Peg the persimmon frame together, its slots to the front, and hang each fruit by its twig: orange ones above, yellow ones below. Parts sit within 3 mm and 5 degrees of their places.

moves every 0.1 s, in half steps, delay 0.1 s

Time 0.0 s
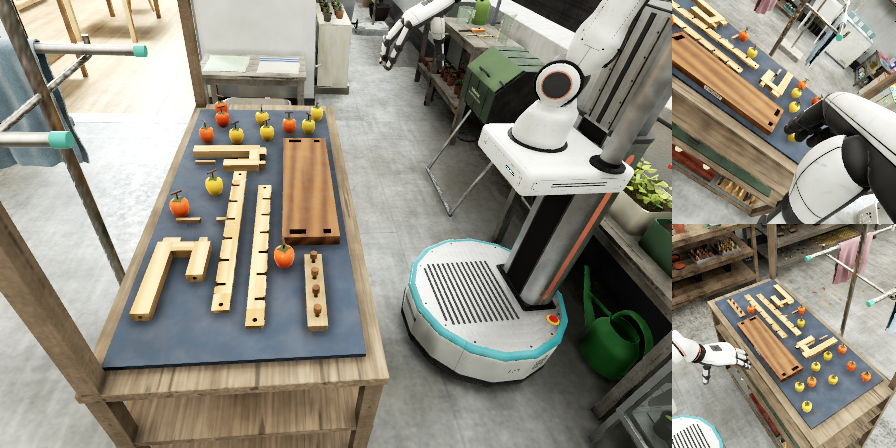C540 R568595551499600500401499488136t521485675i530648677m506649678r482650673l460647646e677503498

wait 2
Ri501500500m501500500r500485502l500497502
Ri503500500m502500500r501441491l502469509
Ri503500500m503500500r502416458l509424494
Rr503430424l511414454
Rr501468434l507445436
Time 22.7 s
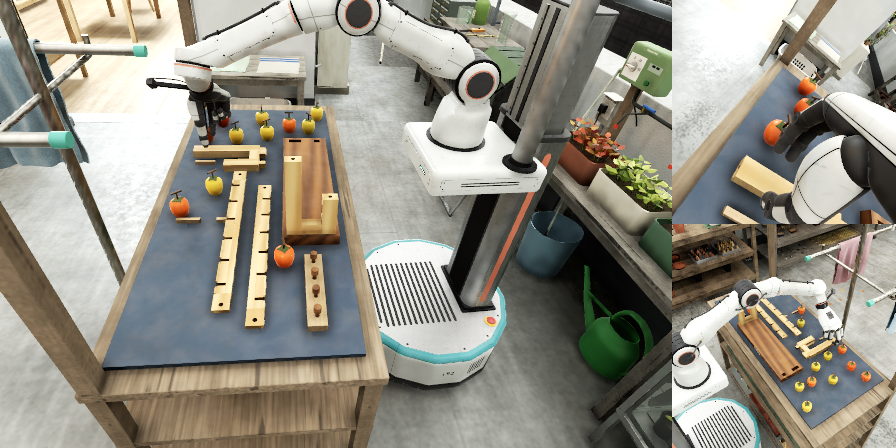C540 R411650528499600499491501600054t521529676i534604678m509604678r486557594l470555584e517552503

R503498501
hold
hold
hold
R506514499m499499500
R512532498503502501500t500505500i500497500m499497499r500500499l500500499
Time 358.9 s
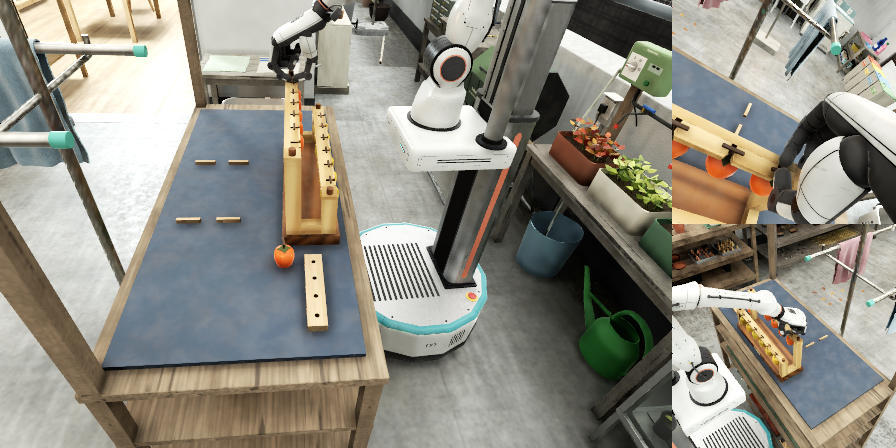C540 R478606531500600500400500507000t525554655i526577657m509561605r486557594l470556585e606502538

Rt500504500
Rt500500499i500498498
Rt501502498i501495497m500500499r499500498l500500498
R500500500t501505497i502493496m500500495r500500496l500500496
Rt501506497r500500496l501500496
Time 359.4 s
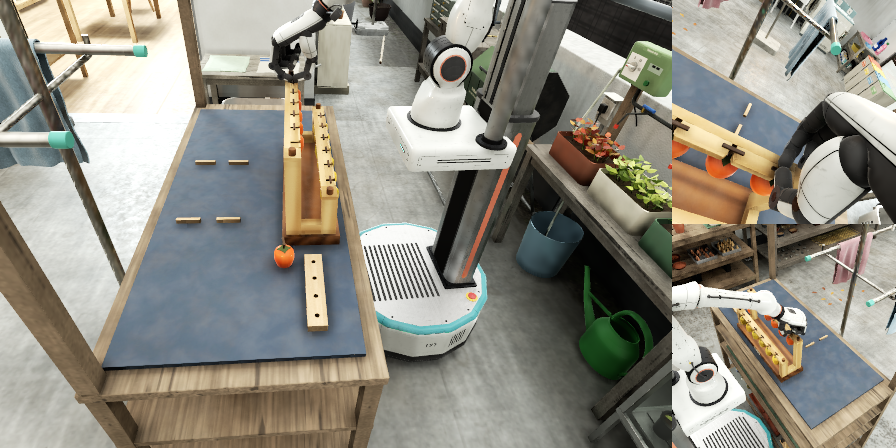C540 R478606531500600500400500507000t524555655i526575657m509561604r486557593l470556584e606502538

Rt501507497m500500495r500500496l501501496
Rm500500495r500500496l501501496
Rt500505497i500495497m500500497l501500498
Rt500502499i500498499m500500501r500500501l500499501
Rt500499500i500501500m500500503r500500503
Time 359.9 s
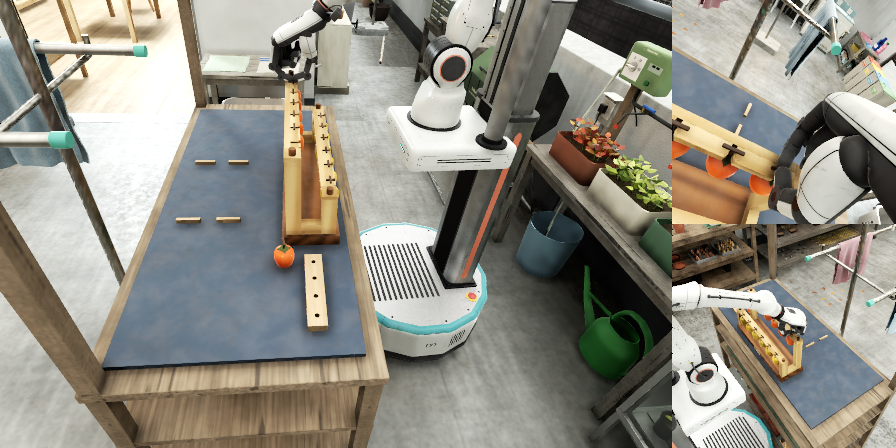C540 R478606531500600500400500507000t524555655i527574657m509562597r486557587l470556578e606502538

Rt500498500m500500503l500500502
Rt500497500i500503500
Rt500494500i499508500m500500503r500500502l500500502
Rt500489500i498513499m500500503r500500503l500500503
Rt500493499m500500503
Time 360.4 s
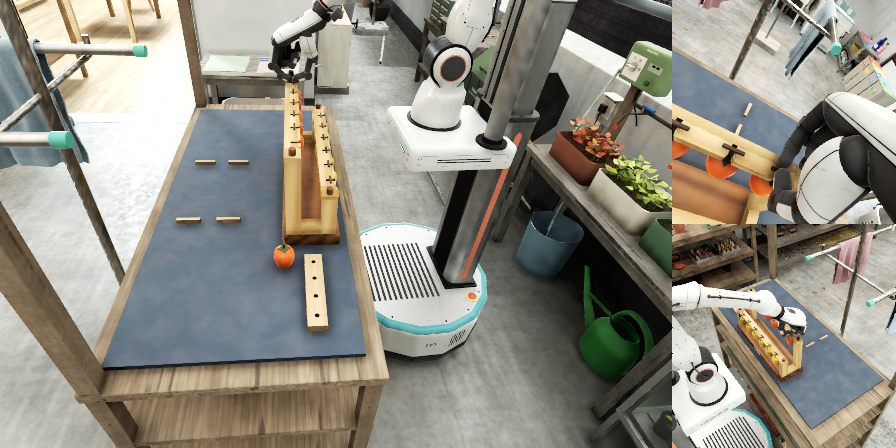C540 R478606531500600500400500507000t524550655i527580657m509561602r486557591l470556581e606502538

Rt500497500m500500503r499500502l500500502
hold
R500496500
R499480498500498500500l501500501
R499466494500496500500
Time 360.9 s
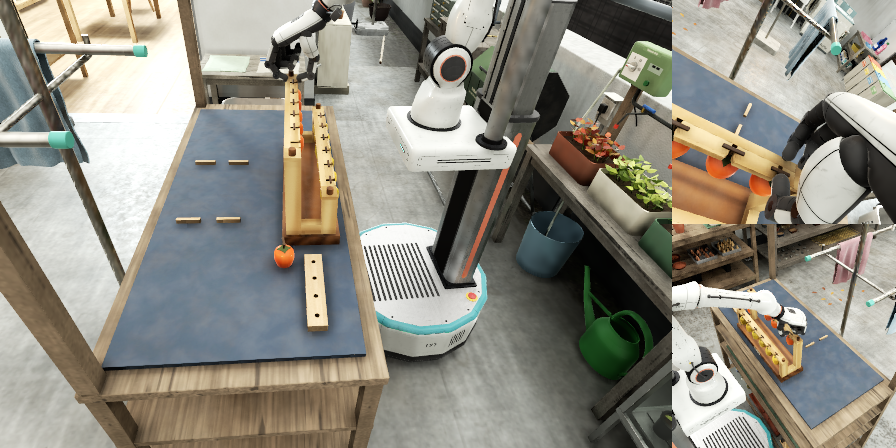C540 R478605531500600500400500506009t524545655i525589656m509561605r486557593l469556584e607502538

R497470479500488500500
R495488464500480500500
R491498448500472500500
R490500437499466498500
R491500431497464499500
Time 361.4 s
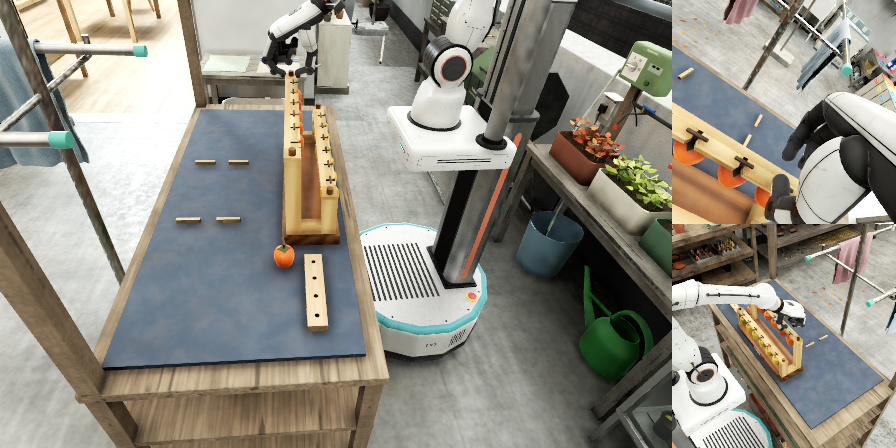C540 R476600522500600501401500489009t524545655i525589656m509561605r486557594l470556585e604502539

R490500430498462501500
R491500431498462501500
R490500430497462499500
R490500430496464500500
R490500430496464500500
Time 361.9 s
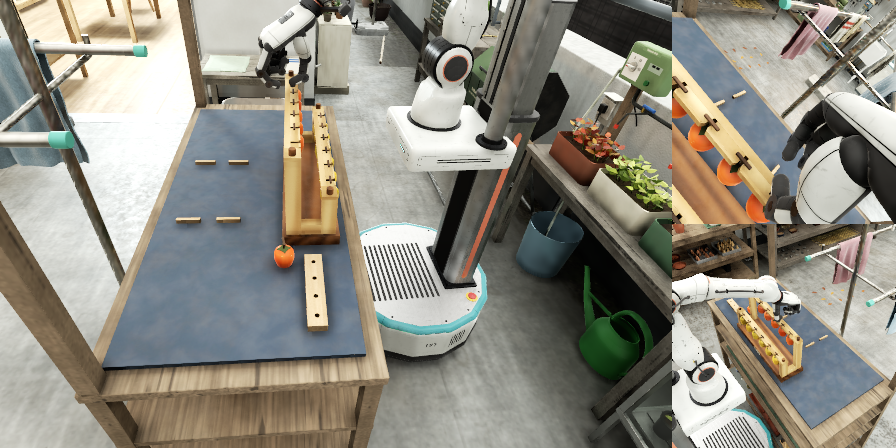C540 R474600503500600502411501454009t524545655i525589656m509561605r486557594l470556585e594500539

R491500431497464499500
R491500431497462499500
R490500430496462500500
R489500432496464500500
R491500431497464499500
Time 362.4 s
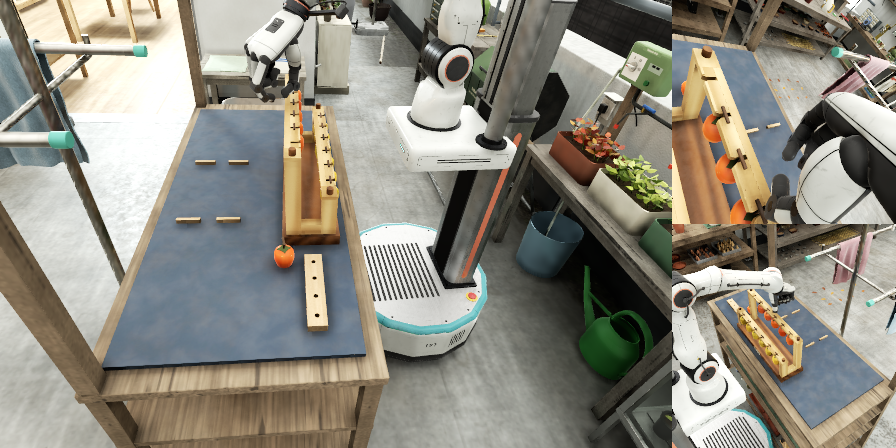C540 R471601483500600501432501426009t524545655i525589656m509561605r486557594l470556585e581500536

R491502431497462499500
R489502432497462499500
R490500430497464499500
R490500430497464499500
R491500431497462499500
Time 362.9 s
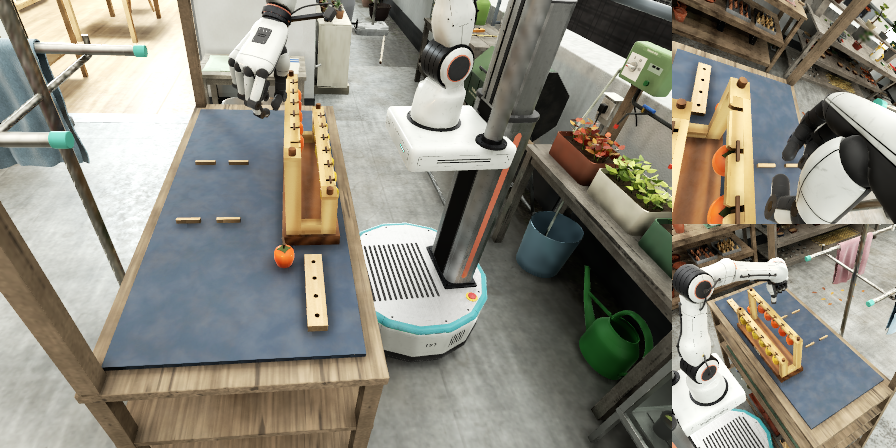C540 R468601464500600501462501407009t524545655i525589656m509561605r486557594l470556585e565503529

R490500434497464499500
R491500431497464499500
R491500431497464499500
R491500431497462499500
R490500434498464501500
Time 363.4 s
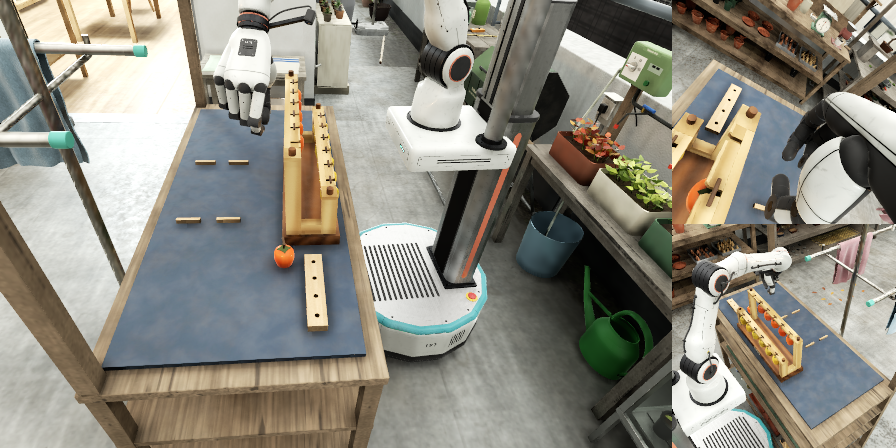C540 R465601444500600501497501400009t524545655i525589656m509561605r486557594l470556585e549511519

R490502434497464499500
R497506437497464499500
R501514444498464501500
R509522451497464499500
R515534457499464498500
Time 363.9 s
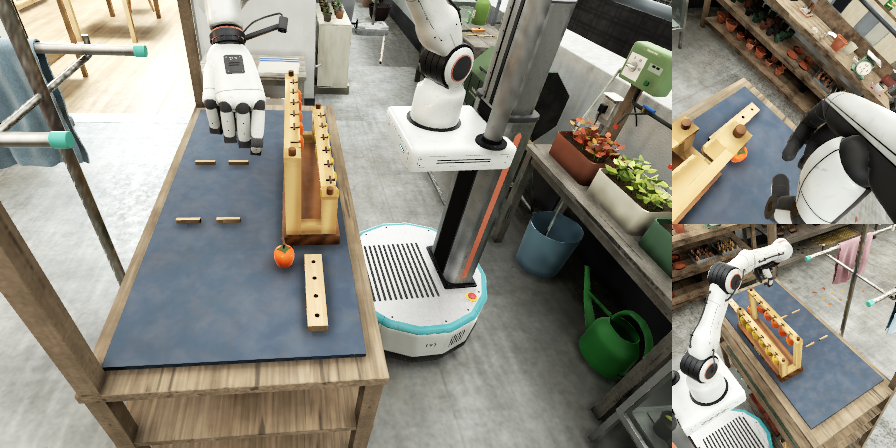C540 R464603427499600501533501405009t524545655i525589656m509561605r486557594l470556585e535524506

R521546465500464500500
R527552471498464501500
R531554473497464499500
R530556476499464498500
R531556473500462500500
